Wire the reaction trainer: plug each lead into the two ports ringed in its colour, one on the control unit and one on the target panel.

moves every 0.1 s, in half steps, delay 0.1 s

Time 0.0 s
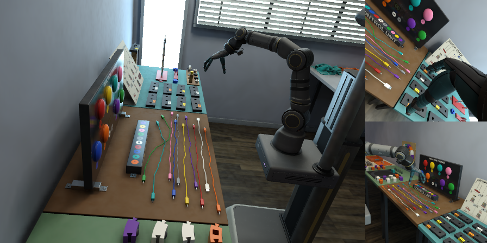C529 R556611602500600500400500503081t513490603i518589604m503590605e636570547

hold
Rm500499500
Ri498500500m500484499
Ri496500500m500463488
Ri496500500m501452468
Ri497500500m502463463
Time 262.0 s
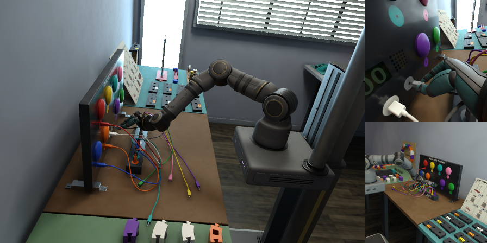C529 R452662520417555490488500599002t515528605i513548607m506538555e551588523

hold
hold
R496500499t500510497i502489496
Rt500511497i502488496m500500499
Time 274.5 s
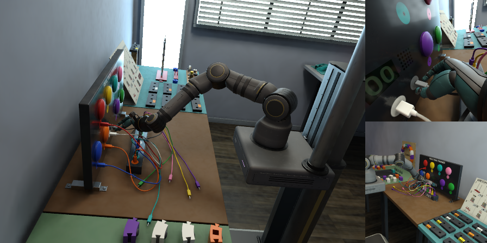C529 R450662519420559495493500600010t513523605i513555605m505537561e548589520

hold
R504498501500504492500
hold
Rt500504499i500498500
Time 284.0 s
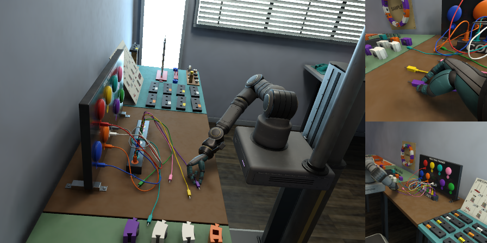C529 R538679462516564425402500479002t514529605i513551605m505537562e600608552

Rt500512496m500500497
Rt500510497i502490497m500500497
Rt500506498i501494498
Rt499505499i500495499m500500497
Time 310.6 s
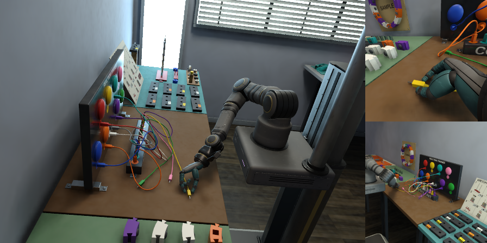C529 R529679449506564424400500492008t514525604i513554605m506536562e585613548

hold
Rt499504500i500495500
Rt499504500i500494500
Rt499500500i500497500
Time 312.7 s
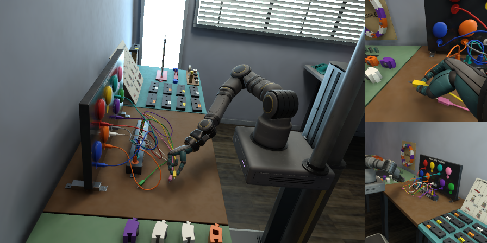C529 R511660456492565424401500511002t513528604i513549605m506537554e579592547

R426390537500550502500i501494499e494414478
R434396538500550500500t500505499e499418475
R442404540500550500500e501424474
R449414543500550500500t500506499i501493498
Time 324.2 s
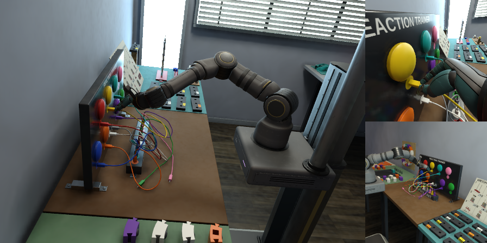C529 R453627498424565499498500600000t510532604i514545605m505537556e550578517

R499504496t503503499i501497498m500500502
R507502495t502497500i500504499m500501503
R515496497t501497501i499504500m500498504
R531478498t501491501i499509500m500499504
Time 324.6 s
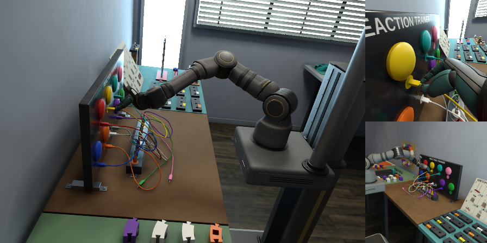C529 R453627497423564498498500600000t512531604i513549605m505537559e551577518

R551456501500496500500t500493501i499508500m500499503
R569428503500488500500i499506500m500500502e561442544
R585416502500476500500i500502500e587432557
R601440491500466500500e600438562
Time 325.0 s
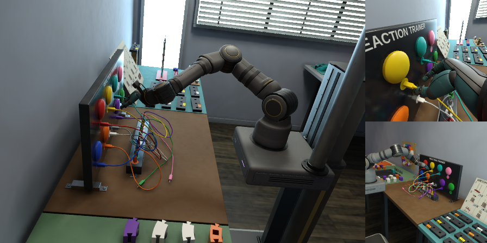C529 R462619497423564494493501600009t513524605i513556605m505536562e558570524

R616478477500460500500e603450560
R621524462502456498500e592472554
R615554450500454498500
R597580441500452498500
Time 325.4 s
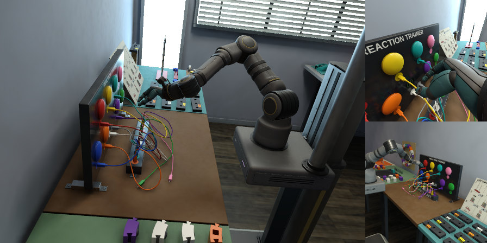C529 R480618492427564478471500596009t513524605i513555605m505536562e573564532

R577598435500450500500
R553614435500452500500e487546524
R537624436498454500500e468566520
R528632438498458498500e454578516
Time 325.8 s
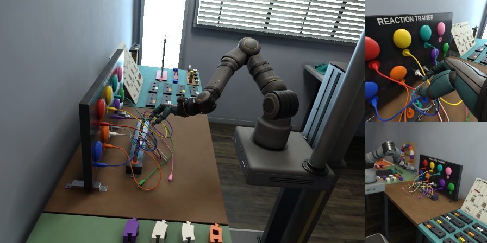C529 R490634482434564460448499585009t513524605i513555605m505536562e574569536

R525634442498462498500e450586507
R521628443500468500500e447586500
R518618446500472500500e450588493
R512606447e450586486
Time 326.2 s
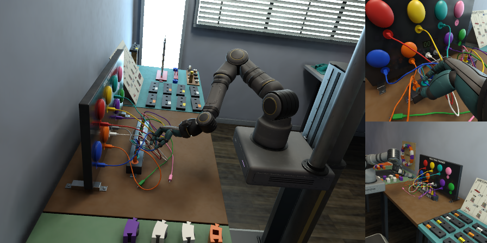C529 R494654472443564449433500574009t513524605i513555605m505536562e566582537

R507594450
R500580455
R497566463
R495544475
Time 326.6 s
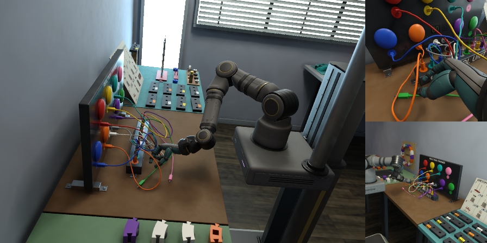C529 R495668465445564446430500571009t513524605i513555605m505536562e558594533

hold
hold
R500500498500498500500
R500500500
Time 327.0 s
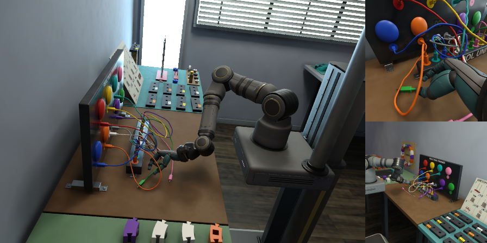C529 R494671463445564446430500571009t513524605i513555605m505536562e556597532

hold
hold
R500474502
R500448500
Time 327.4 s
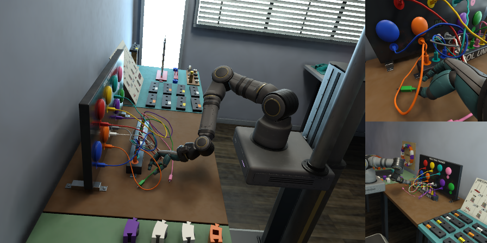C529 R494671463446564446429500571009t513524605i513555605m505536562e557596532

R500412500e521440510
R502396500e530428516
R502418500
R502464500
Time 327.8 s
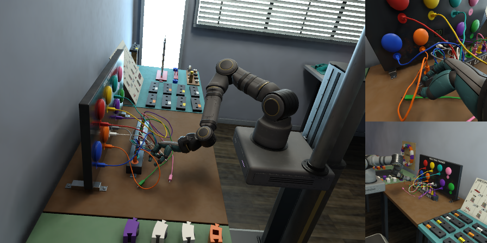C529 R494657463446564446429500571009t513524605i513555605m505536562e560586534

R500530500
R498578502
R498594502
R498582500
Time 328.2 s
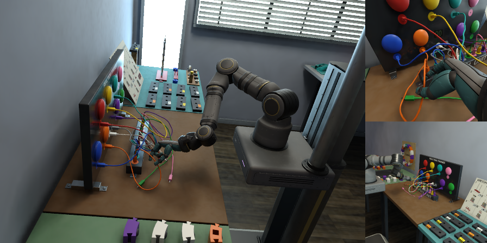C529 R494664463446564446429500571009t513524605i513555605m505536562e558591533

R500554500
hold
hold
hold
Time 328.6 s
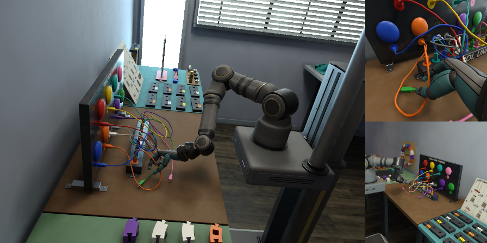C529 R494671463446564446429500571009t513524605i513555605m505536562e556596532

hold
R510486512e514492513
R522474524500498500500e529474528
R533464539500496500500e544460537
R539468544500494500500e550458538
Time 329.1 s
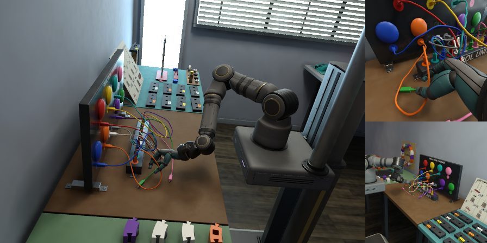C529 R496669465446564446429500570009t513524605i513555605m505536562e560593535

R533498539e539482532
R527532531e523512521
R518554522e508534512
R513558517e501542504
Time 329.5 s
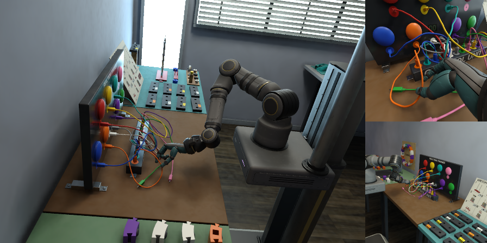C529 R501669471447564444427500569009t513524605i513555605m505536562e564592539

R508542510
hold
hold
hold
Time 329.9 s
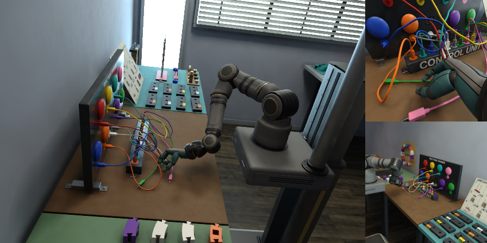C529 R503675472447564444427500569009t513524605i513555605m505536562e564596539

hold
R488500490
R476500475
R462500462
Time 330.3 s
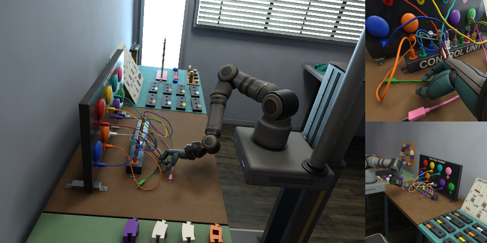C529 R501675471447564444427500569009t513524605i513555605m505536562e563597538

R458500455
R458498455
R461496458
R466494463
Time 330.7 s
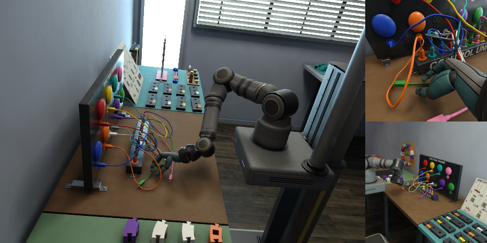C529 R495675465447564444427500569009t513524605i513555605m505536562e557599533

R471492470
R479494480
R490496490
hold
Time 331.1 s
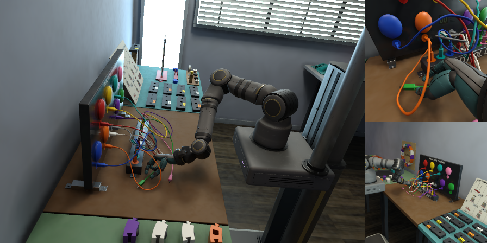C529 R491674461447564444427500569009t513524605i513555605m505536562e555599530

hold
hold
R502474502
R506444503e515460517
R507404505e526434523
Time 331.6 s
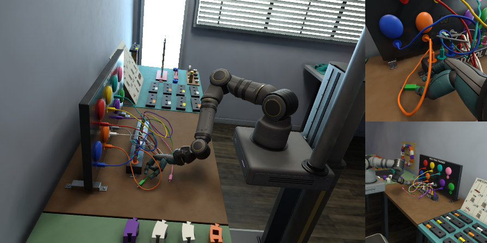C529 R491673461447564444427500569009t513524605i513555605m505536562e555597530

R511384506
R514398511
R516438511
R512508512
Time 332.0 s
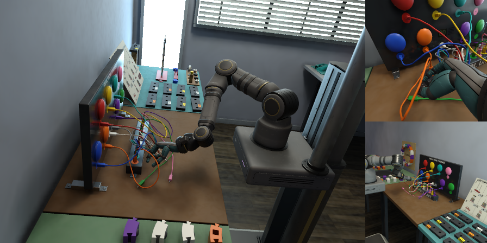C529 R493657462447564444427500569009t513524605i513555605m505536562e560586534

R504570509
R500596508e481570494
R499590506e484566497
R499560504
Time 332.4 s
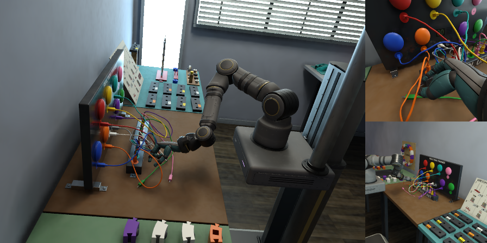C529 R494665463447564444427500569009t513524605i513555605m505536562e558594533

hold
hold
hold
hold
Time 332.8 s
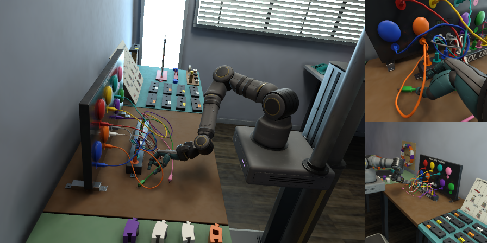C529 R494671463447564444427500569009t513524605i513555605m505536562e558597533

hold
R486514487
R474530475
R466540465
R466540465
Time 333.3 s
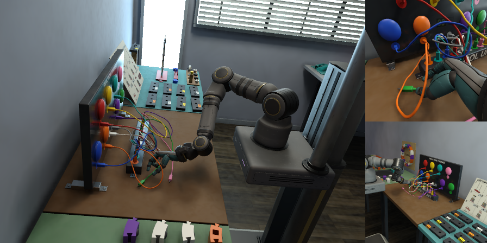C529 R492673461447564444427500569009t513524605i513555605m505536562e555600530

R471534470
R478528476
R485520485
hold
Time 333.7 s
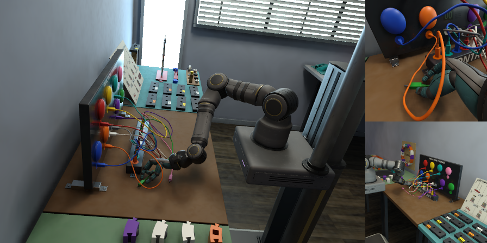C529 R487679457447564444427500569009t513524605i513555605m505536562e551604525

hold
Rt499504500i500498500
Rt499506500i500496500
hold
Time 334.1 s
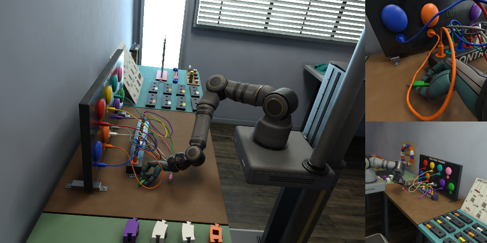C529 R487679456447564444427500569008t514525605i513554605m505536562e551605525

Rt499506500i500495500
R500502500t498506500i500495500
Rt499502499i500498499
Rt499508497i501492498m500500499
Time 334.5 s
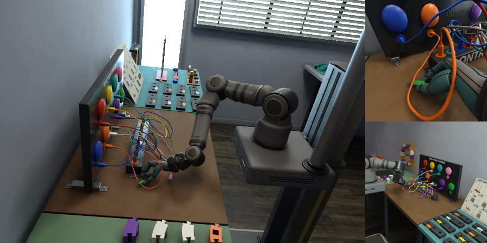C529 R487679456447564444427500569002t514529606i513552606m505536562e551605525

Rt500514495i502487496m500500498
R500502500t500516495i502485495m500500497
hold
Rm500500497
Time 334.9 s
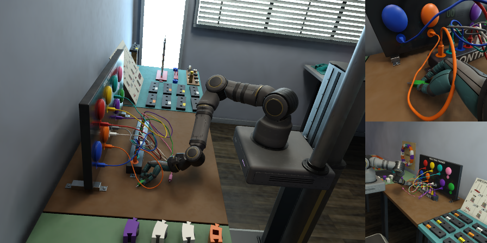C529 R487679456447564444427500569000t514531605i513551606m505536560e551605525

hold
hold
R513498515m500500497
R527492531
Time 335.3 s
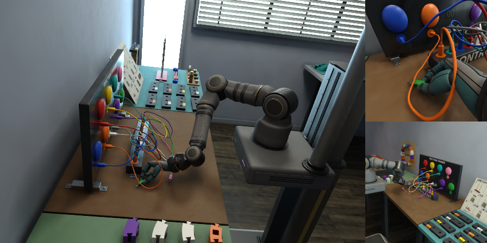C529 R487679456447564444427500569000t514531605i513551606m505536557e551605525

R546488558e537474550
R557484576t500513496i502487496m500500498e551466563
R558480592t500509497i502491497e566460569
R552474601m500501499e574446569
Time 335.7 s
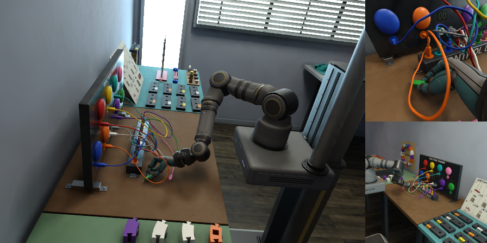C529 R494677466447564444427500569000t514531605i513551606m505537554e558600533

R531450604500506500500t500510497e575430557
R511428602500514500500t500508498i501492498e571412544
R492406598500520500500m500500501e570404529
R482396596500522498500
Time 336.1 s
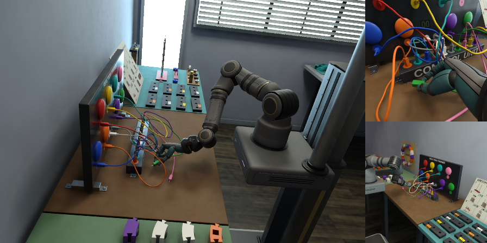C529 R498668482444564447431500572001t513531605i513551606m505537554e569588541

R481396602500522500500
R486400609500522500500
R494410617500522500500t500510497i501490497
R503420625500522500500t500511496i501489496m500500499e593418493
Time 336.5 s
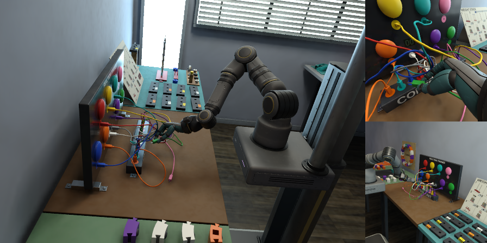C529 R495652499439564454440500580001t513530605i513551606m505537555e581572542

R514430629500520500500t500513496i501488496e596430490
R521438634500520500500t500514495i502487496m500501498e596442488
R527446635500522500500t501515494i503486495e591450483
R533450638500522500500t501516495
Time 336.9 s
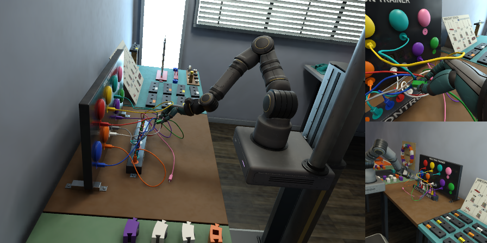C529 R498642519434564461449500586001t513531605i513550606m505538553e596562540

R539454638500524500500
R540454636500528500500t501515495
R528456633502532500500t501514495i501487495
R507460634500536500500t501510497i500491497
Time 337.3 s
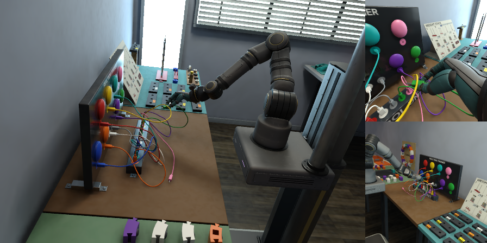C529 R503635541429564471462500592001t513531605i515550606m505538553e607556536

R470474625500538500500t500508497i499492497m500499501
R434490614500536500500e428508507
R400506597502534500500t501509497i501491497m500499502e399530520
R382520584502530500500t501511497i502490497m500500501
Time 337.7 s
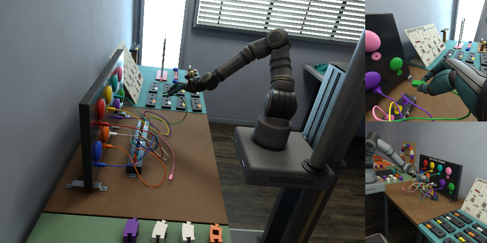C529 R496632560425564484480501598001t513530605i513551606m506537554e599555535

R375534570502528500500t501512496i502489497
R375548560500526500500t501514496i502487496m500501499
R382562545500524498500t501514495i502486495
R392574531500524498500t500515495i502484495
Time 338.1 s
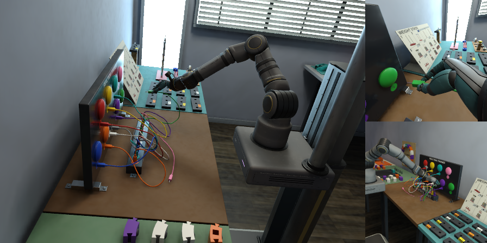C529 R477638571423564495494501600000t513531605i513551606m506538554e580565538

R406586515502522498500m500500499
R414596504502522498500e405612486
R421600497502520500500i503485494
R426600494500520500500
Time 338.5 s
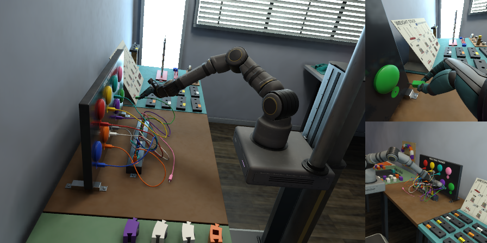C529 R463651574423564504506500600000t512531605i513550606m506538553e565581536

R434578494
R445554492500510498500
R463528493
Rt502514496i501487496
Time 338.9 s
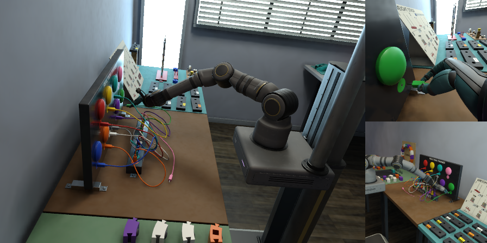C529 R454661573424564509512500599000t512531605i514550606m506538553e556595531

Rt502510497i501491497
R498502500t502509498i501492498m500500501
Rt501509497m500500502
hold
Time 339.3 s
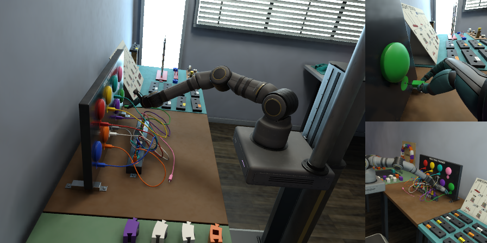C529 R453662573424565509512500599001t513531606i514551606m506538554e555596530

hold
hold
hold
R500498498500500508500
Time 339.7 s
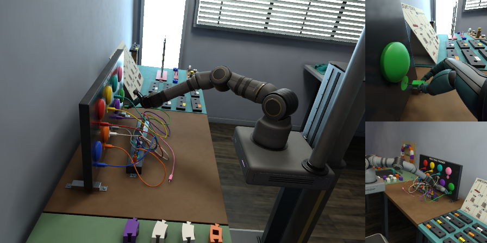C529 R453662573424565509512500599001t513531605i514551606m506538555e555596530

R501498496501500516500
R501498494500502522500
R501500494500502522500
R496504497
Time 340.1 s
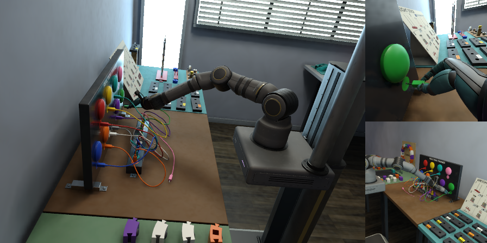C529 R453661572419557510513501599001t513531605i514551606m506538555e555596531

R491506502
R489506504
R487504502
hold
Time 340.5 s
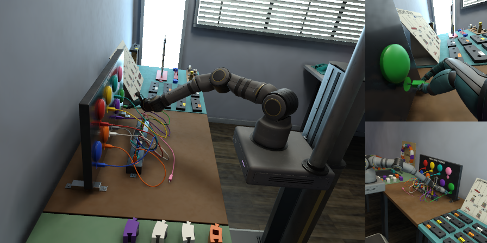C529 R451662573417555510513502599001t513531605i514551606m506538555e555598530

hold
hold
R498498500t502508498i501490497m500499501
Rt502509497i501488496
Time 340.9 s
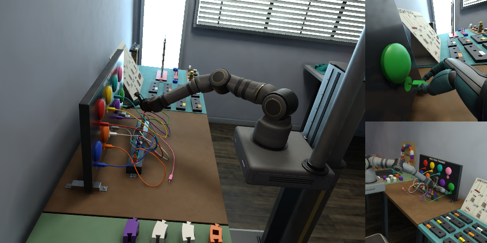C529 R451662572417554510513502599000t512531605i514551606m506538555e554599530

Rt502511497i501487496m500500499
Rt502512496i501486495
Rt502514495i502486495
R496498499500494500500t503522491i504478491
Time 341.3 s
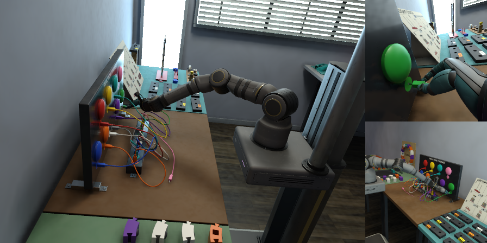C529 R451662572417554510513502599000t512531605i513550606m506538554e554599530

R492498499500482500500t505532483i507469483
R488496500500472500500t506535480i508466479
R484498499500464502500m500500499
R482500497500466500500i508465479
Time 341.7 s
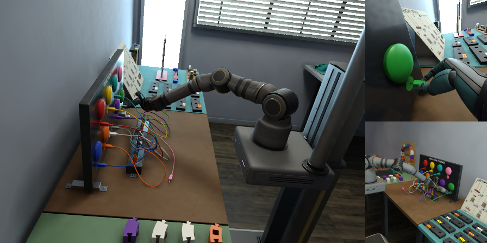C529 R450661572416554501502501600000t513532605i513550606m506538554e556598531

R483502495500472500500
R483500491500480500500
R483500491
R483500491
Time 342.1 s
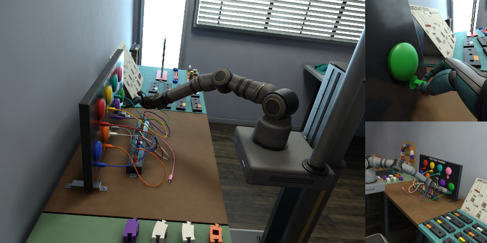C529 R448662572416554491490501600000t514532605i513550606m506538553e557599532

hold
R487500492
hold
hold
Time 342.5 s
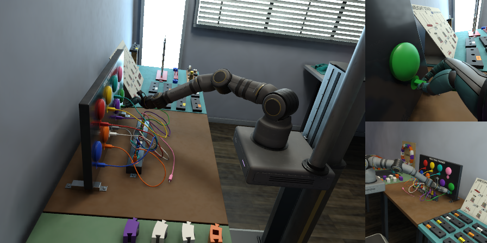C529 R448661572416554491490501599000t513533605i513550606m506538553e556600532

Rt504534481
R489502492
hold
hold
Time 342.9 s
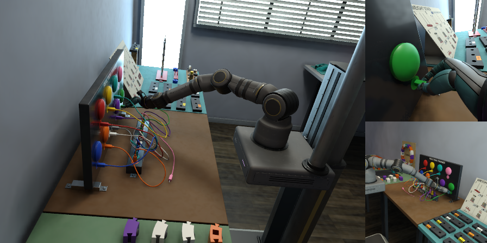C529 R448661572416554491490501599000t513533605i513550606m506538553e556600532

R494502491t502518493i504481492
R500500492t501500500i500499500
R505498493t500499500i500501500
R515494495t500498500i500501500
